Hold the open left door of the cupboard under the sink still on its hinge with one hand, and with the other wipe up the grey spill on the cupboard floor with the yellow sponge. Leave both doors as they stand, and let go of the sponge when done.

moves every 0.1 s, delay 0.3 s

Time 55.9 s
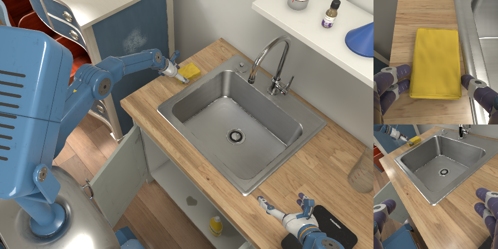C555 R567741352481555582598520509110t500436646i512562647m488562647e515672259 L490787518550579536559500419067t500542646i512459647m488458647e417704433

Rt500501500i500498500m500498500 Lt500495500i500505500m500505500
Rt500501500i500499500m500499500 Lt500495500
Rt500506501i500494501m500494501 Lt500499500i500501500m500501500
Rt500501500i500499500m500499500 Lt500486497i500509498m500510498
Rt500506500i500496500m500496500 Lt500473492i500519495m500519495
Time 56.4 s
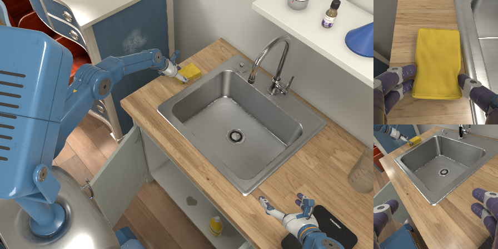C555 R567741352481555582598520509104t500438646i512559647m488559647e515672259 L490787518550579536559500419057t500538646i512465647m488464647e417704433

Rt500499499i500502499m500502499 Lt500465488i500526493m500527493
R496499498499500500500 L491505487t500473490
R494499503499498500500i500503500m500503500 L490498487t500484496i500514497m500515497
R490499511498495500500t500499500 L492488483497503502500t500493500i500507500m500509499
R484500520498492499500 L495477477497506503500t500498501i500503501m500506500
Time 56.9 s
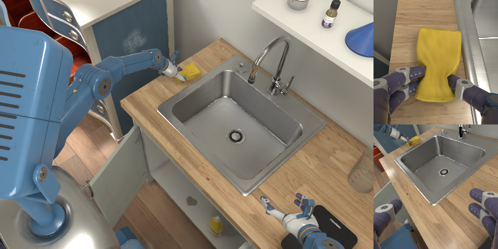C555 R567741352481555582598520509096t500442646i512556647m488556647e515672259 L490786518550579536559500419025t500520642i512479644m488476645e417704433

R480502526498490499500 L498479468496510504500t500498501i500501501m500505500
R479503528498489499500 L501487460496514504500t500498500i500501500
R479502529499489498500 L502496456496516504500t500497500i500501500m500505499
R479502530500489498500 L503498455497517503500t500497499m500505499
R479502529501489499500 L503499454497517503500t500497499i500501500m500504499
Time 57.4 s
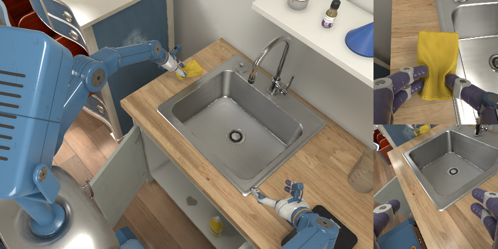C555 R560742363471558576596519522101t500441645i512558647m488558647e515668273 L491773511552580529549500413027t500523645i512481646m488476647e414693431

R479502529501489499500 L503498454497517503500t500497499
R479503529501489498500 L504497455498517502500m500504499
R478503530502488498500 L505495456499518501500t500496499i500502499
R478503530503489499500 L505493458499518500500
R478502529503489499500 L506493459499517499500i500502499
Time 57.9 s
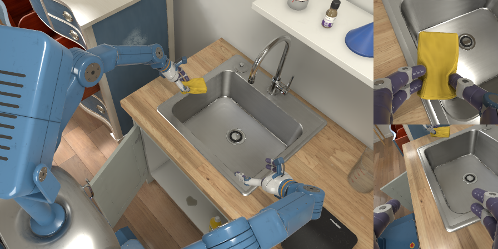C555 R549744380456560568589517543101t500441645i512558647m488558647e513668295 L495771489553584510520499402034t500527646i512478647m488474647e414681426

R477503530503489499500 L506493456499517499500m500504499
R477503529504489499500 L506492456499517498500t500495499
R476503529504489499500 L505492456499518498500
R475503529504490499500 L505493456499518498500
R473505527504490500500 L505493457499517497500
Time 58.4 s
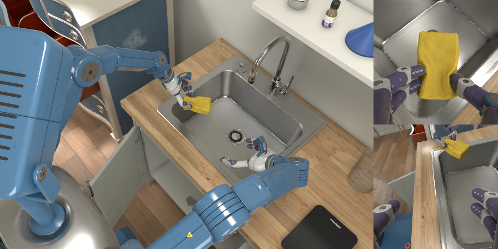C555 R537746398444558559578513562101t500441645i512558647m488558647e509673314 L499768466554584493488499401036t500528646i512477647m488473647e415673420

R472507525505490500500 L505493457499517496500t500495499
R473507522505491501500 L505493458499516496500
R473507518503492502500 L504494461498514496500
R476507511502494502500 L503495470498511497500
R480508504501496502500 L501496480499508498500
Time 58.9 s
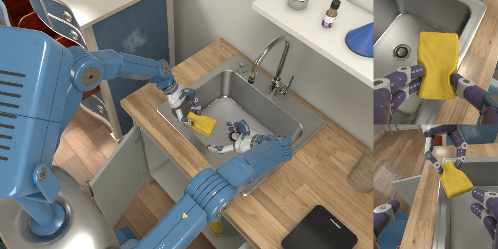C555 R524749414434555550563506577101t500441645i512558647m488558647e504684329 L502765442553581475457500410036t500528646i512477647m488473647e419667411

R485508498500498502500 L500497489
R489507493 L499498495500502499500
hold
L498499498
hold
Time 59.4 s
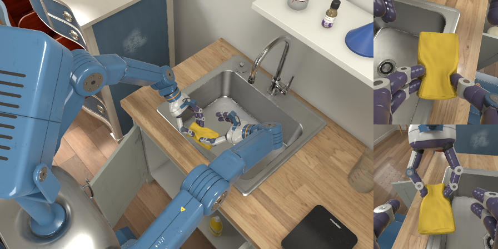C555 R518750422429553547556501583101t500441645i512558647m488558647e502691336 L504763431551579466445500417036t500528646i512477647m488473647e422665406

hold
hold
R489508489
hold
hold
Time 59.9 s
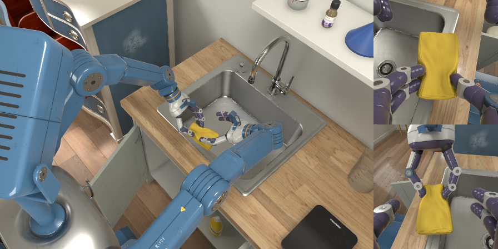C555 R518749422430553547556501583101t500441645i512558647m488558647e502691336 L504763431551579466444500417036t500528646i512477647m488473647e422665406

R490508490
hold
R490509490t500506500i500495500m500495500
R489514491
R488521491
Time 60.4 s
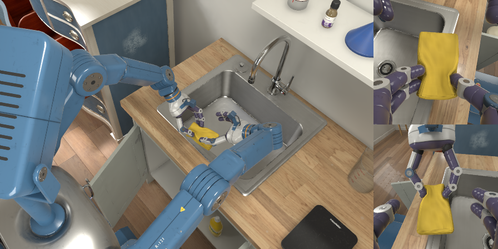C555 R518749422430553547556501583101t500441645i512558647m488558647e502691336 L504763431551579466444500417036t500528646i512477647m488473647e422665406

R485528492i500496500m500496500
R484533493t500501500
R483533493t500502500
R484528493t500505500i500495500m500495500
R486521492499500502500t500501500i500499500m500499500
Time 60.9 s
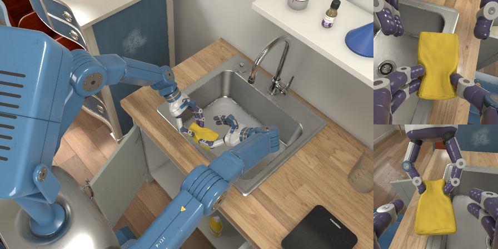C555 R517756422430553547556501583089t500446645i512552647m488552647e502693337 L504763431551579466444500417036t500528646i512477647m488473647e422665406

R488514491t500505500i500495500m500495500
Rt500499500i500502500m500502500
hold
R491506491
hold
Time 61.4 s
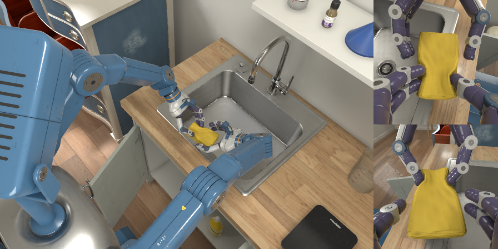C555 R514765423429552547556500583082t500449645i512549647m488549647e502698338 L504763431551579466444500417036t500528646i512477647m488473647e422665406

Rt500499500
Rt500507500i500494500m500494500
Rt500513500i500488500m500488500
Rt500511500i500488500m500488500
Rt500507500i500488500m500488500
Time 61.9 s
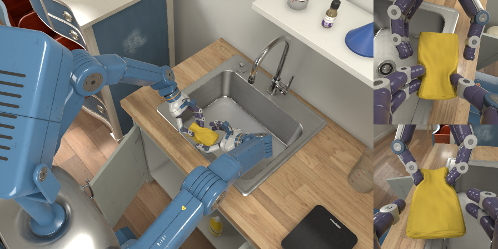C555 R514765423429553548556500583085t500449645i512551647m488551647e502698339 L504763431551579466444500417036t500528646i512477647m488473647e422665406

Ri500490500m500489500
Rt500509500i500495500m500495500
Rt500504500i500496500m500495500
Rt500505500m500495500
Rt500505500
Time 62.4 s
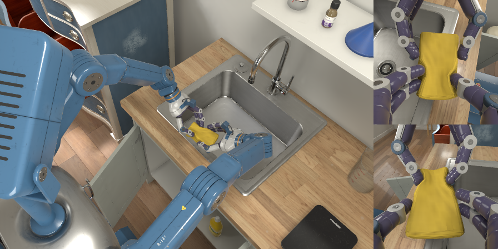C555 R514765423430553548556500583059t500459646i512534647m488537647e502698339 L504763431551579466444500417036t500528646i512477647m488473647e422665406

Li500502500
Rt500502500i500499500m500499500
Rt500512497i500490498m500490498
Rt500523493i500482495m500481495
Rt500528491i500478494m500476494
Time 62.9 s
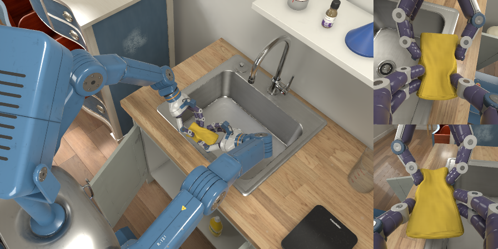C555 R514765423430553548556500583053t500464646i512533647m488535647e502698338 L504763431551579466444500417036t500528646i512477647m488473647e422665406

Rt500520494i500485496m500481496
Rt500510498i500493499m500489498
Rt500504500i500497501m500492499
Rt500502501i500500502m500494500
Rt500502501i500500501m500495500
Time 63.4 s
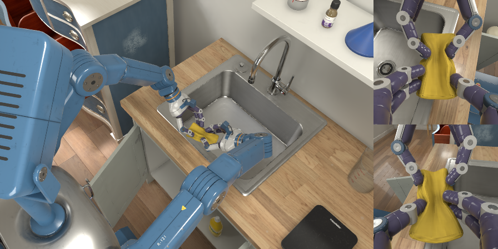C555 R514765423430553548556500583024t500480642i512517643m488524645e502698339 L504763431551579466444500417036t500528646i512477647m488473647e422665406

Rt500502500m500495499
Rt500503499i500499500
Rt500503499i500499500m500495499
Rt500503499i500499500
Ri500499500m500495499
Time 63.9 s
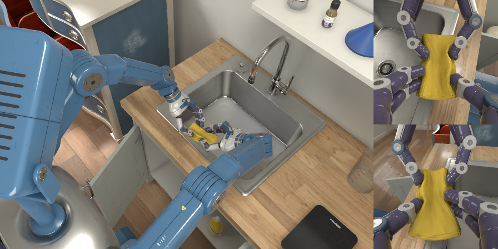C555 R514765423430553548556500583032t500474646i512520646m488527647e502698338 L504763431551579466444500417036t500528646i512477647m488473647e422665406

Rt500503499i500500499m500495499
Ri500500499
Ri500499500m500495499
Ri500499500 Lt500498500i500499500m500503500
Rm500495499 Lt500509501i500488501m500492501
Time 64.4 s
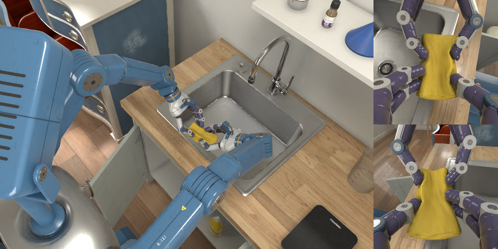C555 R514765423430553548556500583036t500471646i512521647m488528647e502698338 L504763431551579466444500417036t500528646i512477647m488473647e422665406

Rt500504500 Lt500520500i500476500m500480500
Lt500522499i500474499m500478499
Lt500518498m500481498
Rm500495499 Lt500509499m500491499
Lt500502499m500497499
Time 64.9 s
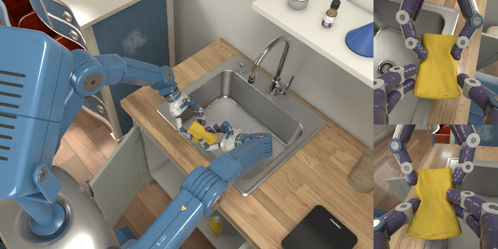C555 R514765423430553548556500583039t500469646i512523647m488528647e502698338 L504763431551579466444500417064t500542647i512462648m488460648e422665406

hold
L497496499m500501500
R490507489497500503500 L493490501
L486482505500501500500
R488506487498501504500 L478473510501502499500
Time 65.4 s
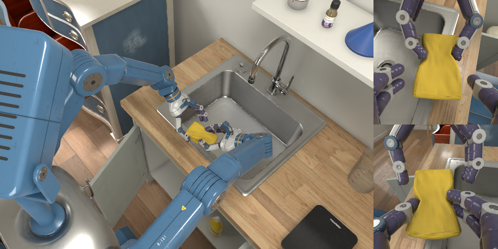C555 R514765423430553548556500583040t500469647i512523647m488528647e502698338 L504763431551579466444500417088t500553645i512448647m488448647e422665406

R484505484499502505500 L472469512502505498500
R481504481501503505500 L467471512502510498500
R478504477501504506500 L464475511503514498500
R475506473501505507500 L464479510504515497500
R474506472501505506500 L465481510504515496500
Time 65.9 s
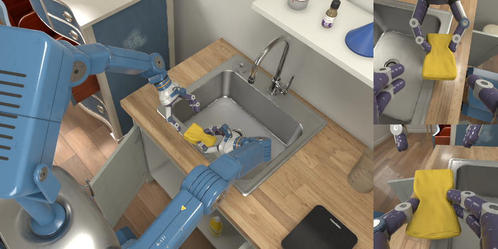C555 R512766421429550549558502582040t500469647i512523647m488528647e502696338 L494751436551578464439503421088t500553645i512448647m488448647e412659408

R474506472502505505500 L465482509503516496500
R472508471501506505500 L464482509503516496500
R471510470501508505500 L463482509503515496500
R469514468501510505500 L462481509503515496500
R468518466500511504500 L462481509503515496500
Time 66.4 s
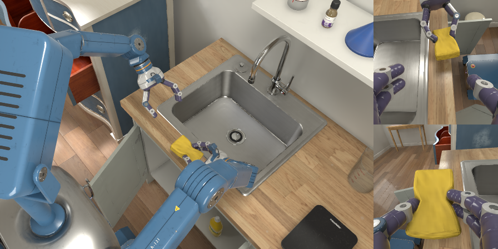C555 R499770407429541558565506575040t500469647i512523647m488528647e499683334 L475741441545577455420513441088t500553645i512448647m488448647e394656415

R471526467499513503500 L462481508503515495500
R475534471498515501500 L462481508503515495500
R480541476496516500500 L462481508503515495500
R486546481495516498500 L460481508503516496500
R492547487496516496500 L459481508503515496500
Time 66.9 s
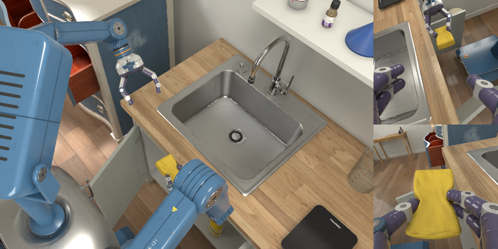C555 R485781390442536573580511559040t500469647i512523647m488528647e498680333 L456731446539576448409524467088t500553645i512448647m488448647e377657419

R497546491496516495500 L459481507502515495500
R499545493495515494500 L459481506502515495500
R501544495495515494500 L458481506502515495500
R502540497496515494500 L460482506502514495500
R501535497496514494500 L463484504502513496500
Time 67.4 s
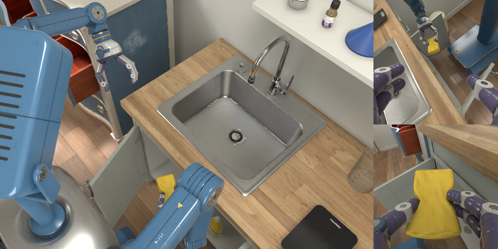C555 R481804383465544583594510534040t500469647i512523647m488528647e499697340 L438722450532575442406534492088t500553645i512448647m488448647e362661421

R500527497497511495500 L470487502502510497500
R500518497498507496500 L479490501501507498500
R500508499499504498500 L487494499500504499500
L493497498
hold
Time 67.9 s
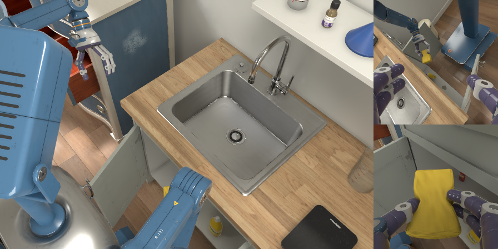C555 R483826381493552585600501508040t500469647i512523647m488528647e494716347 L419714454525575439411543517088t500553645i512448647m488448647e352665422

R498499499
hold
hold
hold
R498499500
